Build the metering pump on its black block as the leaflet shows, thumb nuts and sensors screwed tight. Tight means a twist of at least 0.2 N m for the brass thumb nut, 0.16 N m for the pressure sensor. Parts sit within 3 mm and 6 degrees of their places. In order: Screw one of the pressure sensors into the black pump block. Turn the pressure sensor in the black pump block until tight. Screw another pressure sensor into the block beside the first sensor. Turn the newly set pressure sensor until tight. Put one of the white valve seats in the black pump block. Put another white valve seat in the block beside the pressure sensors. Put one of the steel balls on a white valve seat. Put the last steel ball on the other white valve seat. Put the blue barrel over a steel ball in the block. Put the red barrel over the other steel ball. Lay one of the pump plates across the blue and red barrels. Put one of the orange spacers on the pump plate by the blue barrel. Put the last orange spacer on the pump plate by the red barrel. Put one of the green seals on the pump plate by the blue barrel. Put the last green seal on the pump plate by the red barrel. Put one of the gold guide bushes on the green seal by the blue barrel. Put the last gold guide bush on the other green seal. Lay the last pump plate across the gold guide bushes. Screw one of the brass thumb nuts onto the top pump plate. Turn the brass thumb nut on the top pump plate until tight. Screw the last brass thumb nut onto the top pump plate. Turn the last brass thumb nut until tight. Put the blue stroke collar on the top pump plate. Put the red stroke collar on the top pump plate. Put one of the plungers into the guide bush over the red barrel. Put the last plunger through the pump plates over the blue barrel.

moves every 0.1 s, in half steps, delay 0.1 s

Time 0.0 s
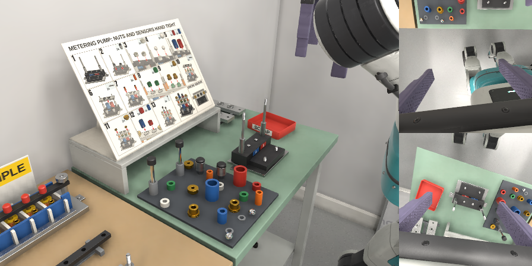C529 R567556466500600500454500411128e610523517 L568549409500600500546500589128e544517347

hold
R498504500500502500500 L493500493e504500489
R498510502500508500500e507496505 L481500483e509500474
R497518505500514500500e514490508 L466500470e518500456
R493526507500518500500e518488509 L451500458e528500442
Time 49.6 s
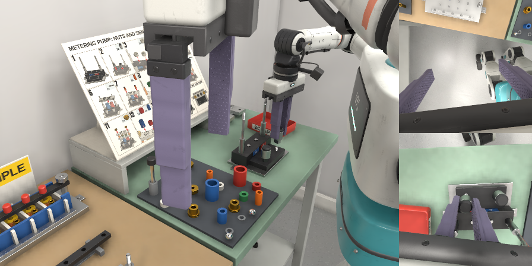C529 R557620470500600500427500432025e617559515 L500549325500600500530500595128e538517270

R500512500
R500512500
R500512500
R500512500
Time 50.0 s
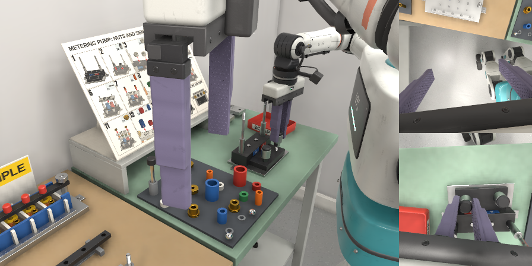C529 R557623470500600500427500432025e617559515 L500549325500600500530500595128e538517270

R500512500
R500510500
R500508500
R500508500
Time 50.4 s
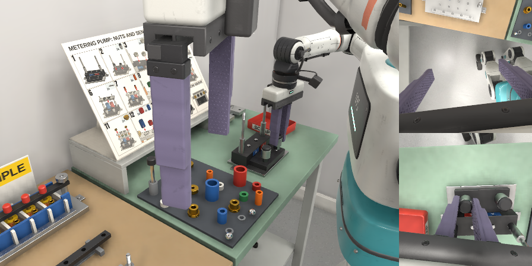C529 R557625470500600500427500432025e617560515 L500549325500600500530500595128e538517270

hold
hold
hold
R500504500500544500500
R500504500500590500500
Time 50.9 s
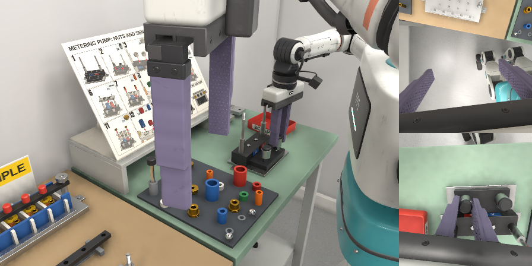C529 R557625470500600500424500435025e617560515 L500549325500600500530500595128e538517270

R500504500500606500500e504496499
R500504500500606500500
R500504500500606500500
R500504500500608500500
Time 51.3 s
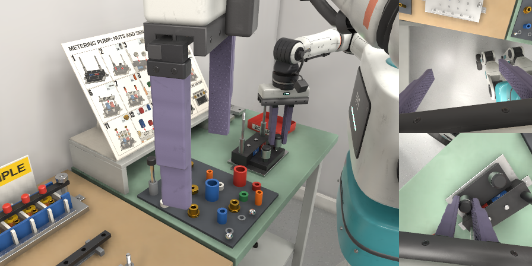C529 R557625470500600500400500509025e617560515 L500549325500600500530500595128e538517270

R500504500500608500500
R500504500500606500500
R500504500500606500500
R500504500500606500500e502496498
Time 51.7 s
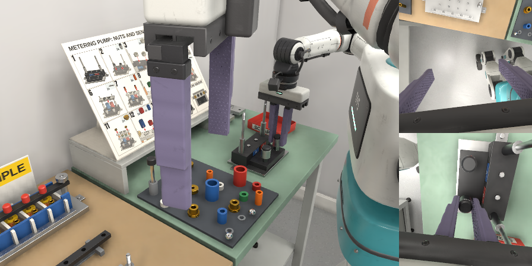C529 R557626470500600500438500579025e617560515 L500549325500600500530500595128e538517270

R500504500500608500500
R500504500500608500500
R500504500500608500500
R500504500500606500500
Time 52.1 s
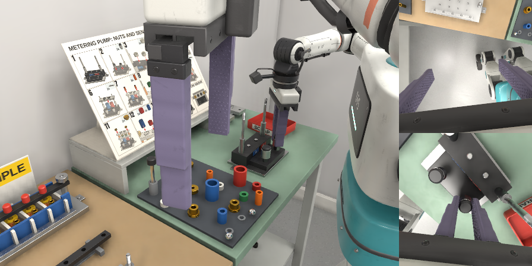C529 R557626470500600500515500599025e617560515 L500549325500600500530500595128e538517270

R500504500500606500500
R500504500500608500500
R500504500500608500500e502496498
R500504500500606500500
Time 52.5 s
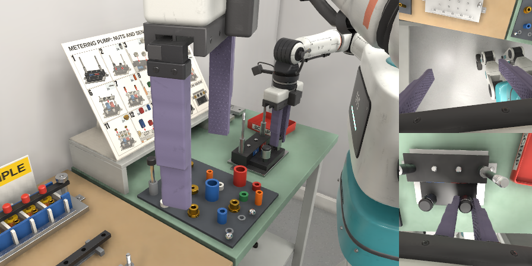C529 R557626470500600500576500565025e617560515 L500549325500600500530500595128e538517270

R500504500500606500500
R500504500500608500500
R500504500500608500500
R500506500500600500515
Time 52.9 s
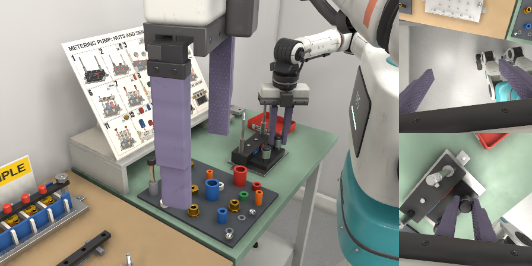C529 R557626470500600500598500479025e617560515 L500549325500600500530500595128e538517270

R500506500500562500510
hold
hold
R500500500500492500500
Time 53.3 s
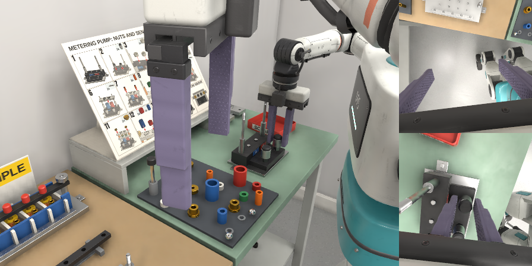C529 R557626470500600500583500445039e617560515 L500549325500600500530500595128e538517270

R500498500500456500500
R500500500500416500500
R500500500500396500500e502494500 Le500500502
R500500500500394500500
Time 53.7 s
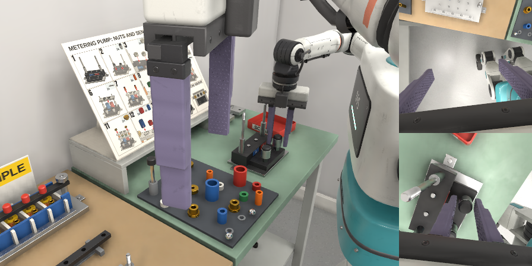C529 R557626470500600500599500486035e617560515 L500549325500600500530500595128e538517270

R498498500500394500500
R500500500500394500500
R500500500500394500500
R500500500500394500500
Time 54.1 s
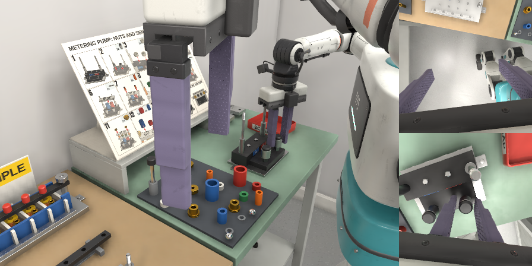C529 R557626470500600500578500563035e617560515 L500549325500600500530500595128e538517270

R500500500500394500500
R500500500500394500500
R500500500500394500500e504496499
R500500500498394500500
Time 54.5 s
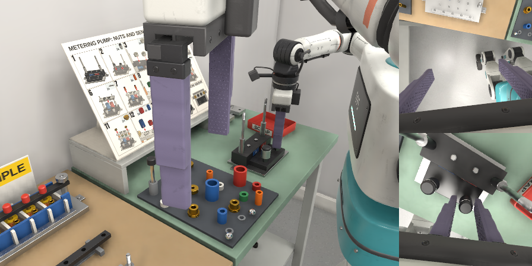C529 R557626470500600500507500600035e617560515 L500549325500600500530500595128e538517270

R500498500498394500500
R500500500500394500500
R500500500500394500500
R500500500500394500500
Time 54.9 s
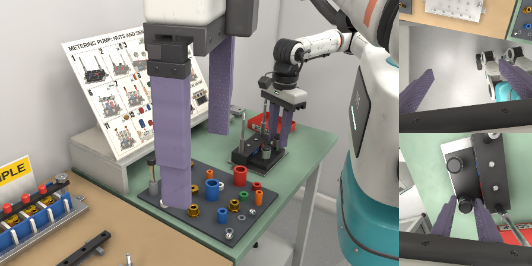C529 R557626470500600500432500573035e617560515 L500549325500600500530500595128e538517270

R500500502500394500500
R500500500500394500500e502494500 Le500500502
R500500500500396500500
R498498500500394500500
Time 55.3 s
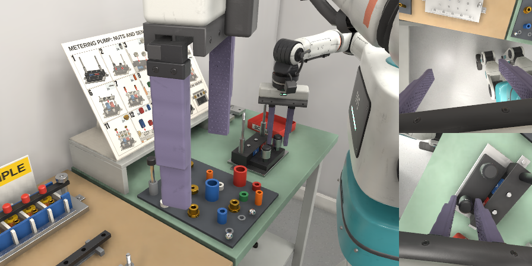C529 R557626470500600500400500501035e617559515 L500549325500600500530500595128e538517270

R500500500500394500500
R500500500500394500500
R500500500500394500500
R500500500500394500500
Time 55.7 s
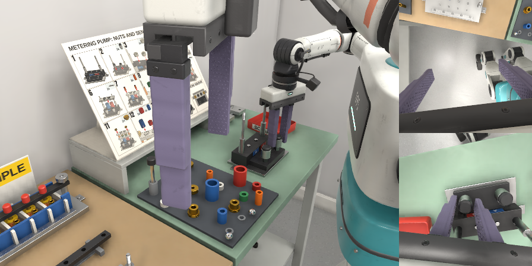C529 R557626470500600500431500428035e617560515 L500549325500600500530500595128e538517270

R500498500500394500500
R500500500500394500500
R500500500500394500500e502494498
R500500500500402500500
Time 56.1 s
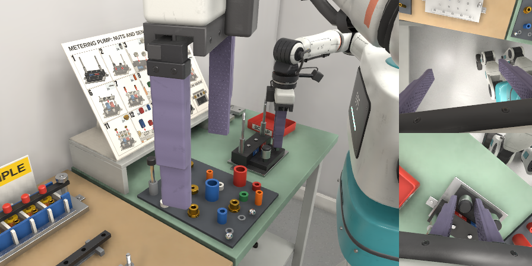C529 R557626470500600500506500400035e617560515 L500549325500600500530500595128e538516270

R500500500500440500500
R500500500500480500500
hold
R500500500500500500465
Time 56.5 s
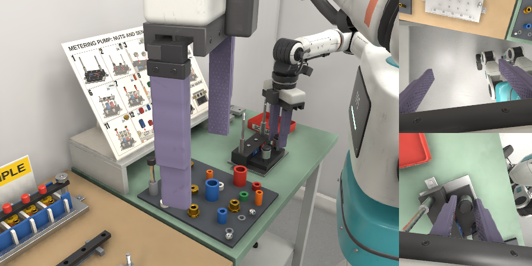C529 R557626470500600500542500409035e617560515 L500549325500600500530500595128e538516270

hold
hold
hold
hold
hold
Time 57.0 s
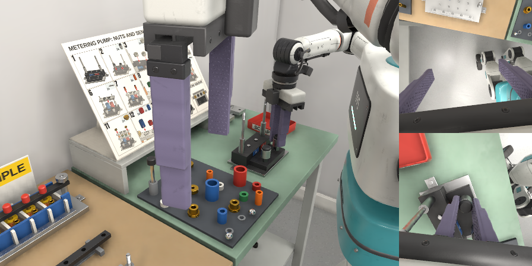C529 R557626470500600500542499409025e617560515 L500549325500600500530500595128e538516270

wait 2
R500500500500546500500
R500500500500592500500
R500500500500606500500
R500500500500606500500
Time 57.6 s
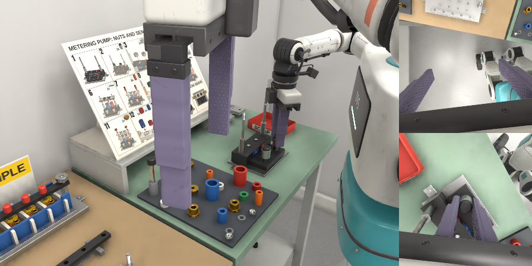C529 R557626470500600500508500400025e617560515 L500549325500600500530500595128e538516270

R500500500500606500500
R500500500500606500500
R500500500500606500500e498494500 Le500500502
R500500500500606500500
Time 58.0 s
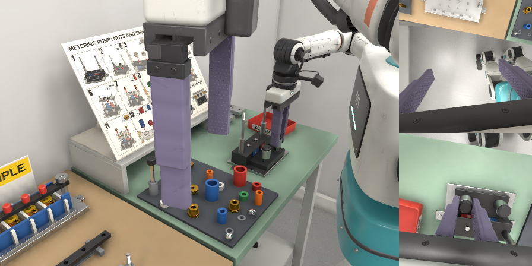C529 R557626470500600500426500433025e617560515 L500549325500600500530500595128e538516270

R500500500500606500500
R500500500500606498500
R500500500500606498500
R500500500500606500500
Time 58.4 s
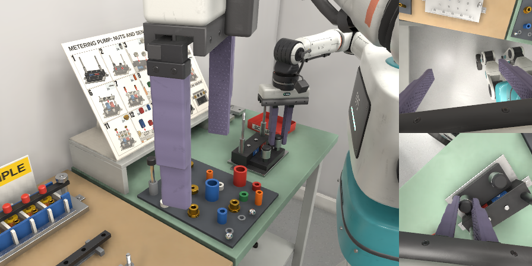C529 R557626470500600500400500508025e617560515 L500549325500600500530500595128e538516270

R500500500500606500500
R500500500500606500500
R500500500500606500500e500494500 Le500502500
R500500500500608500500
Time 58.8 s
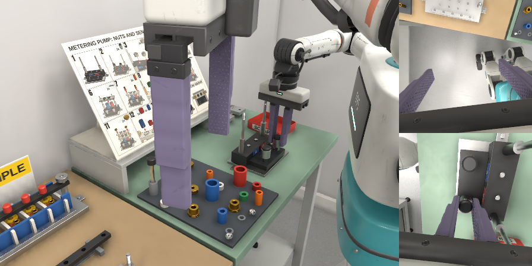C529 R557626470500600500438500578025e617560515 L500549325500600500530500595128e538517270

R500500500500608500500
R500500500500606500500
R498500500500606500500
R498500500500606500500
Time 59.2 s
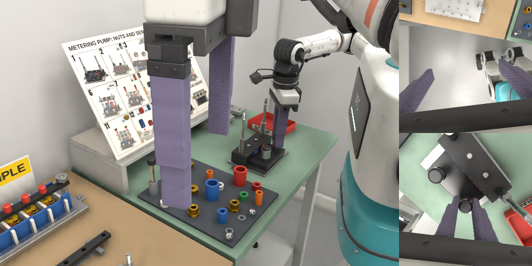C529 R557626470500600500505500600025e617560515 L500549325500600500530500595128e538517270

R498500500500606500500
R500500500500606500500
R500500500500606500500e504496499
R500500500500606500500
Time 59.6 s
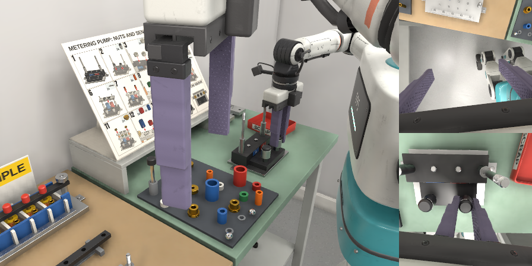C529 R557626470500600500576500565025e617560515 L500549325500600500530500595128e538517270

R500500500500606500500
R500500500500606500500
R500500500500606500500
R500500500500600500514
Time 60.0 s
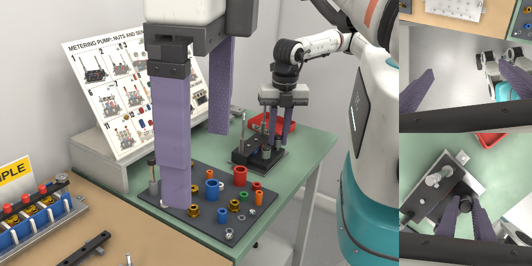C529 R557626470500600500598500478025e617560515 L500549325500600500530500595128e538517270

R500500500500562500510
R500500500500520500500
hold
hold
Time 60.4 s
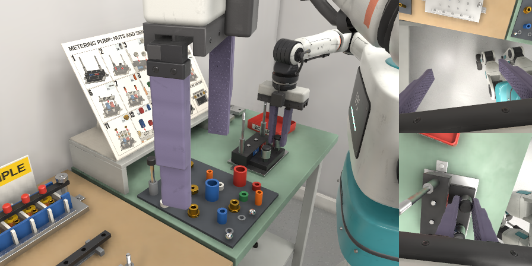C529 R557626470500600500583500444035e617560515 L500549325500600500530500595128e538517270

hold
R500500500500492500500
R500500500500454500500e504494499
R500500500500414500500
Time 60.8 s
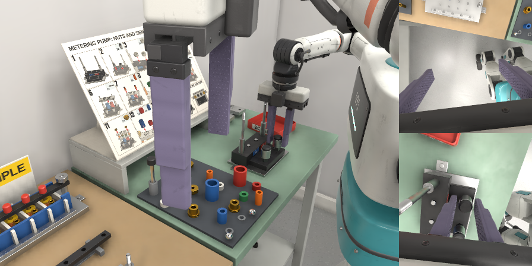C529 R557626470500600500587500450035e617559515 L500549325500600500530500595128e538517270

R500500500500398500500
R500500500500394500500
R500500500500394500500
R500500500500394500500
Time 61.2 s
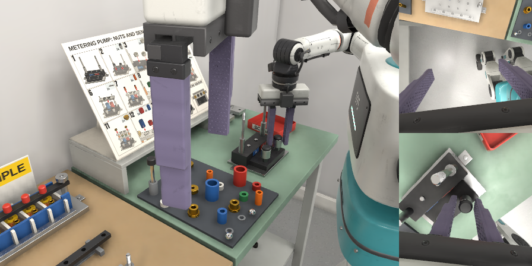C529 R557626470500600500597500526035e617560515 L500549325500600500530500595128e538517270

R500500500500394502500
R500500500500394502500
R500500500500394500500e502494500 Le500500502
R500500500500394498500
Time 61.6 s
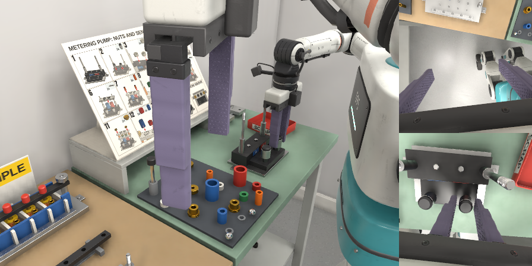C529 R557626470500600500547500588035e617559515 L500549325500600500530500595128e538517270

R498498500500394500500
R500500500500394500500
R500500500500394500500
R500500500500394500500
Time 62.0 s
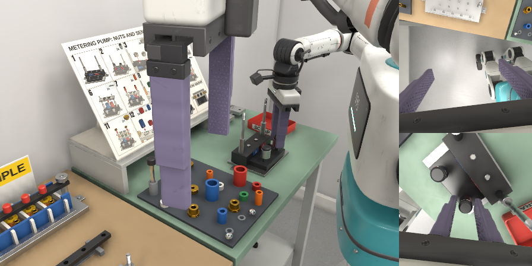C529 R557626470500600500468500595035e617560515 L500549325500600500530500595128e538517270

R500500500500394500500
R500500500500396500500
R500500502500396500500e504496499
R500500502500394500500
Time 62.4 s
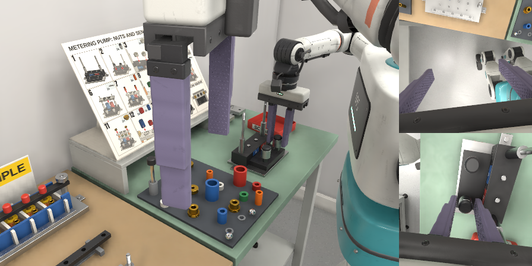C529 R557626470500600500409500542035e617560515 L500549325500600500530500595128e538516270

R500500500500394500500
R500500500500394500500
R500500500500394500500
R500500500500394500500
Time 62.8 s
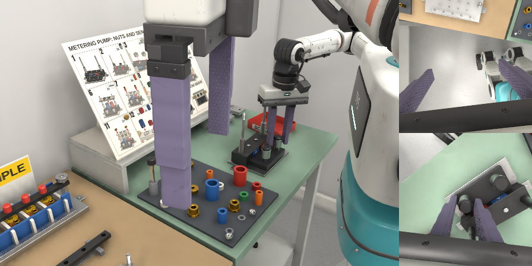C529 R557626470499600500407499462035e617560515 L500549325500600500530500595128e538516270

R500500500500394500500
R500500500500394500500
R500500500502394500500e496494501 Le500500502
R500500500502394500500
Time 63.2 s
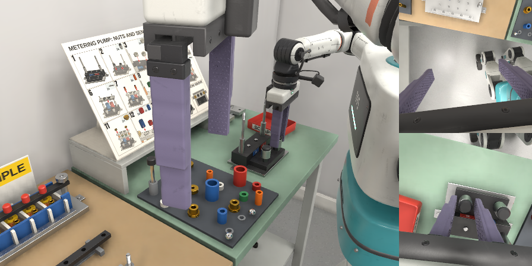C529 R557626470500600500464499407035e617560515 L500549325500600500530500595128e538516270

R500500500500394500500
R500500500500402500500
R500500500500440500500
R500500500500480500500
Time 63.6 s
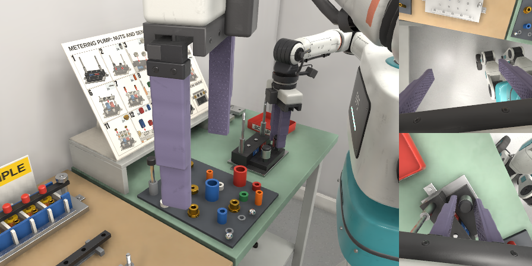C529 R557626470500600500537500407035e617560515 L500549325500600500530500595128e538516270

R500500500
R500500500500500500466
hold
hold
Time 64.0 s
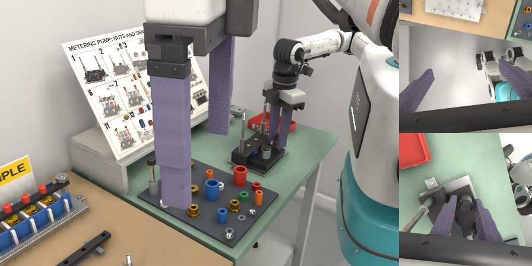C529 R557626470500600500541500409026e617560515 L500549325500600500530500595128e538516270

hold
hold
hold
R500500500500546500500
R500500500500592500500
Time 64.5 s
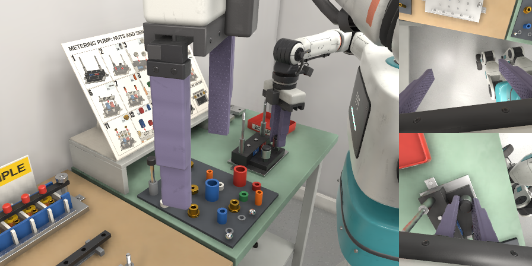C529 R557626470500600500527500404025e617560515 L500549325500600500530500595128e538516270

R500500500500604500500
R500500500500604500500
R500500500500606500500e500494500 Le500500502
R500500500500608500500
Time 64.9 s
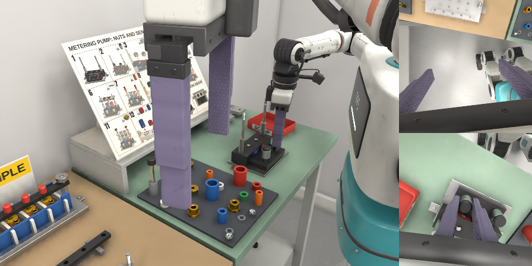C529 R557626470500600500449500414025e617560515 L500549325500600500530500595128e538516270

R500500500500606500500
R500500500500606500500
R500500500500606500500
R500500500500606500500
